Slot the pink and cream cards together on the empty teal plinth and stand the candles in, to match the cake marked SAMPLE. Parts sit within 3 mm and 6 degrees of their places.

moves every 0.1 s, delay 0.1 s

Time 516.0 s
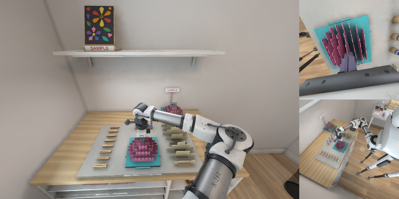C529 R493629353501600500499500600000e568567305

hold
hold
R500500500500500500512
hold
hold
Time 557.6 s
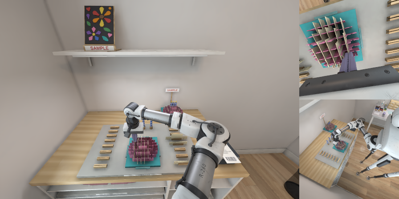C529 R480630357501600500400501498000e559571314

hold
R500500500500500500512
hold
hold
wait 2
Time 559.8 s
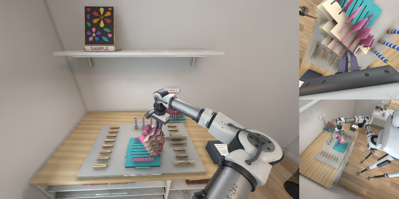C529 R520614366499600501433499574008e575563296

R555520510499536499500
R554519509499534498500
R553516510500531498500
R547518509500524499500
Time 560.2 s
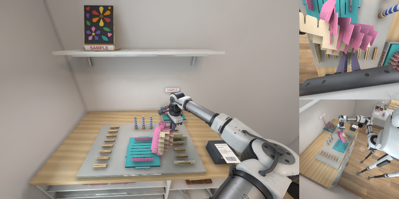C529 R543620369500600500477500597012e579564288

R538522508500516500500
R522521505500508500500
R510516502500504499500
R502509501
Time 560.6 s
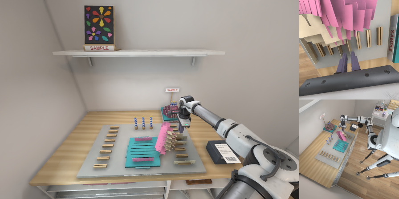C529 R556628372500600500497500600012e581568286

hold
hold
hold
R500489500
R500477500
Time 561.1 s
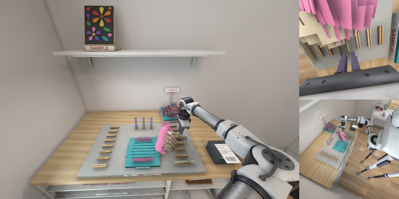C529 R556629372501600500498500600012e581569286

R500466500
R500462500
R500458500
R500456500
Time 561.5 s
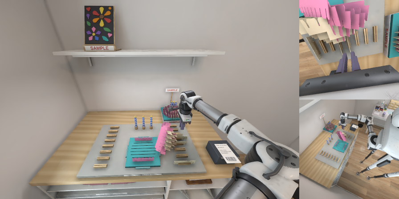C529 R556617372501600500498500600012e580563286

R500456500
R500459500
R499465500
R499472500
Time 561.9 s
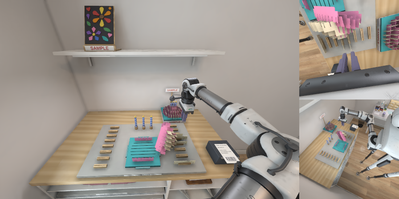C529 R556599372501600500498500600012e578554286

R500484500
hold
hold
R500500501
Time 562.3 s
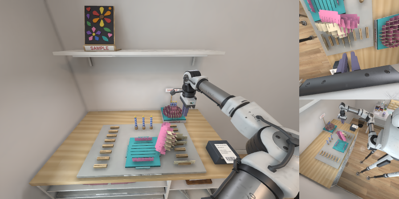C529 R556591372501600500498500600012e576551286

hold
R499500500
R490501496
R479501493
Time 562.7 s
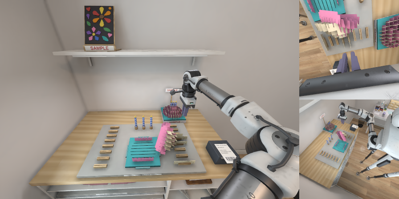C529 R556591372501600500498500600012e576551286

R469501490
R464502488
R461502487
R459502487
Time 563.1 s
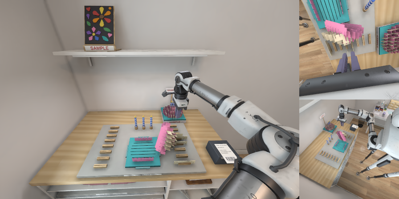C529 R542592368501600500498500600012e576550286

R459502487
R461502488
R467501489
R473501491
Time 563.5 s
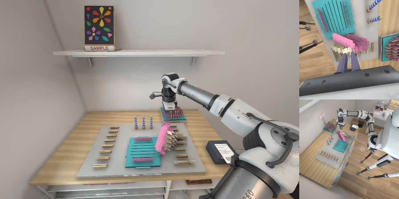C529 R526593363501600500498500600012e574548288

R484501495
hold
hold
hold
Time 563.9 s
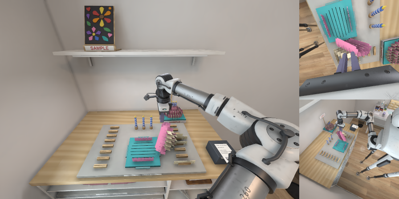C529 R520593361501600500498500600012e573547289

R496504501
R490510502
R480520505
R473529507
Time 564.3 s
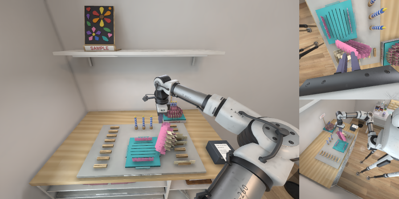C529 R517596362501600500498500600012e572547290

R466537508
R465542508
R466545508
R469546508
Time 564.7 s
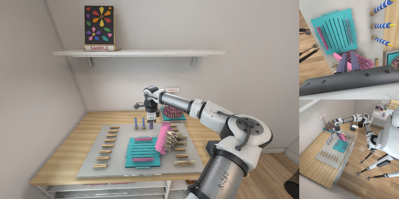C529 R504612365501600500498500600012e568553300

R474546506
R480542505
R487531503
R493519502
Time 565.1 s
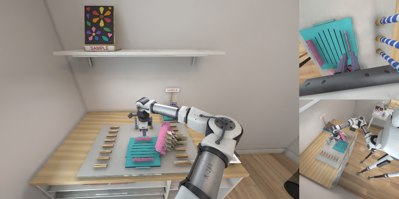C529 R494630368501600500498500600012e562561309

R498509501
R500503500
hold
hold
hold
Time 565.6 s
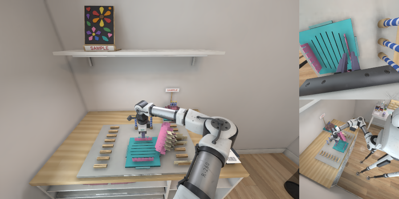C529 R493633368501600500498500600012e561564311

R500502500
R500504500
R500506500
R500506500
R500506500
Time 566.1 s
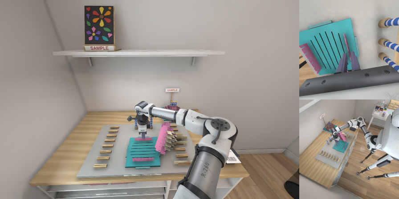C529 R493635368501600500498500600012e561564311

R499506499
R499506499
R500506500
R500506500
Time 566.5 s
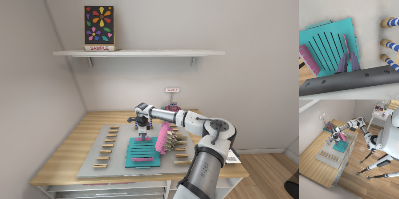C529 R492637368501600500498500600012e561565311

R500506500
R500506500
hold
hold
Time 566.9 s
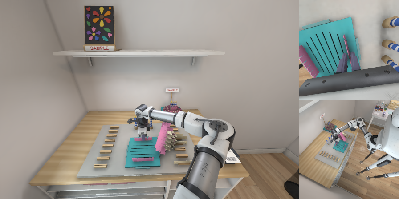C529 R493640368501600500498500600012e561567312

R500500500
hold
R500500500500500501488
hold
hold
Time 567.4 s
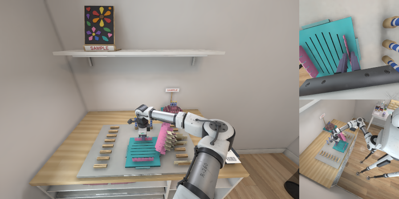C529 R493640368500600500498500600012e561567312

hold
hold
R500495500
R500489500
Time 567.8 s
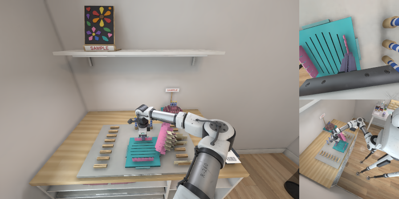C529 R493640368500600500498500600000e561567312

R496481503
R489477506
R476478513
R463484520
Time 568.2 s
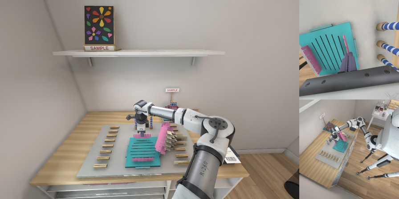C529 R490632370500600500498500600000e560564312

R454490524500500499500
R450495526
R450497527501500499500
R450499527501500499500
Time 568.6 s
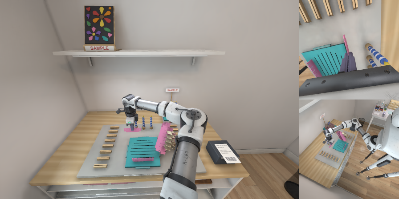C529 R471628380501600500498500600000e544563323

R450500527
R450502527500500499500
R450503527
R451505526501500498500
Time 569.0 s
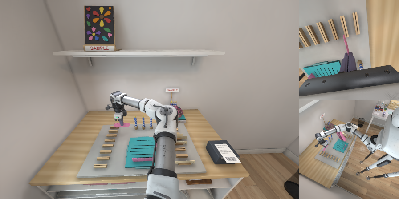C529 R450628391502600499498501600000e520565332

R458509523
R467512519
R481515512
R493515505
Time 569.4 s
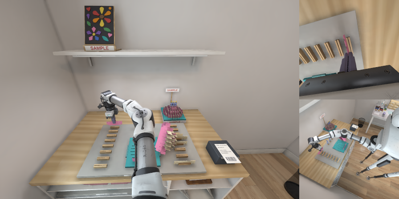C529 R434632400504600500498500600000e496570335

R500511502
hold
hold
hold
R500500500
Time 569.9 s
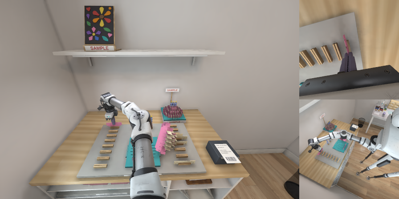C529 R433636400504600500498500600000e493573335

R500501499500500501500
R500502499
R500503500
hold
R500503500
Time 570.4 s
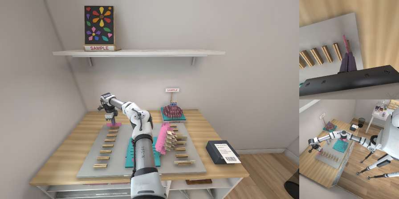C529 R433636400503600500498500600000e493573335

R500503500
R500503500
R500502500
hold
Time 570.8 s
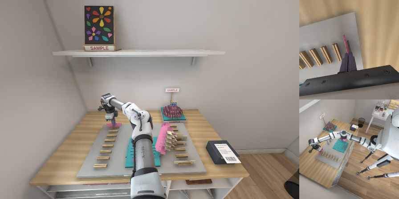C529 R433637400503600500498500600000e493574335

R500501500
hold
hold
R500500500499500501500
R500502500
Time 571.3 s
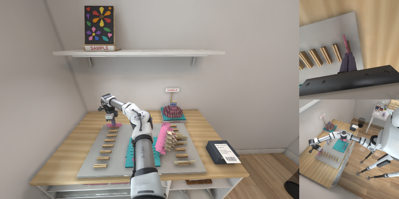C529 R433638400503600500498500600000e493574335

R500504500500500502500
R500505500
R501505500500500502500
R501505500
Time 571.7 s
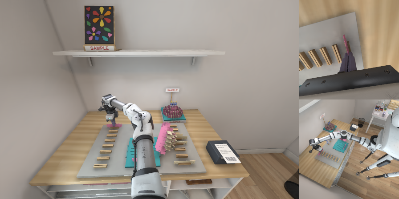C529 R433639400501600500498500600000e495575335

R500505500
hold
hold
hold
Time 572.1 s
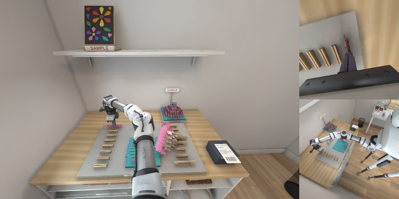C529 R433641400500600500498500600000e495576335

R500500500500500500512
hold
hold
hold
hold
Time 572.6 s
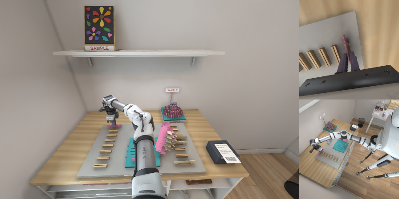C529 R433641400500600500498500600012e495576335

hold
R500498500
R500492500
R501485498
R504478495
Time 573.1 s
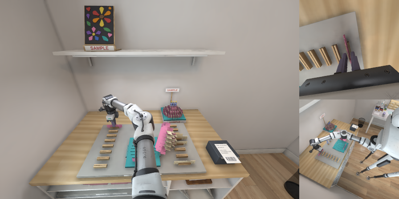C529 R433639400500600500498500600012e495575335

R511477489
R521480478
R529485468
R534490462
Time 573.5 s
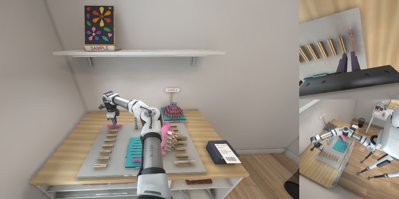C529 R439630393500600500498500600012e504570335

R536494460
R537496459
R537498459
R538499459
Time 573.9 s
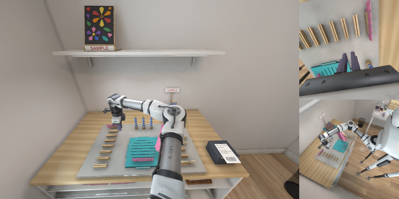C529 R453628377500600501498499600012e527564330

R537499459
R537500459
R537501459
R537501460
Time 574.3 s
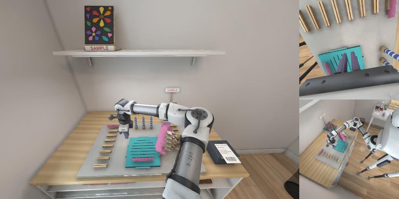C529 R469628360500600501498499600012e547560321

R537502460
R537504459
R535506461500500499500
R532508465
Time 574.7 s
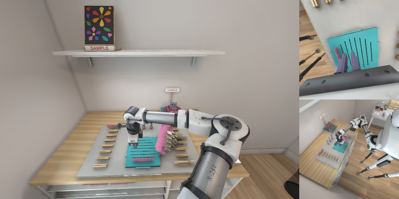C529 R484629343500600501498499600012e563558307

R525510472
R516510482
R508509492499500500500
R503505498
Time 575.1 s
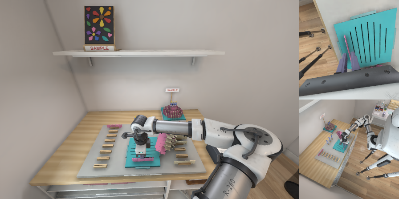C529 R493633333501600501498499600012e573558296

R500502499
hold
hold
R500501500
R500503500
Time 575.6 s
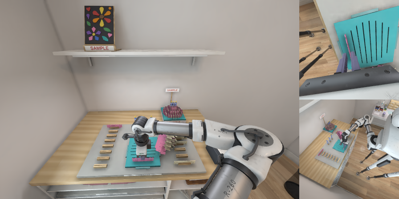C529 R493633333501600500498500600012e574559295

R500505500
R500506500
R500506501
R500506501
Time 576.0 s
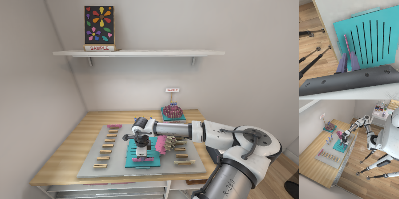C529 R493636333501600500498500600012e573560296

R501506500
R501506500
R500505500
R499505500
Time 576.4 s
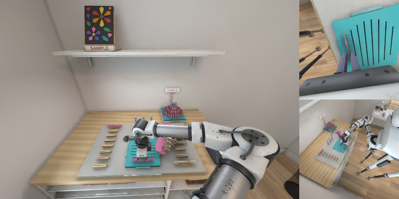C529 R494638333501600500498500600012e574561296

R500506500
R500506500
hold
hold
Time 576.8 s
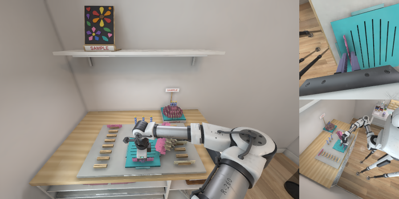C529 R493640333501600500498500600012e573562297

hold
R500500500500500500488
hold
hold
hold
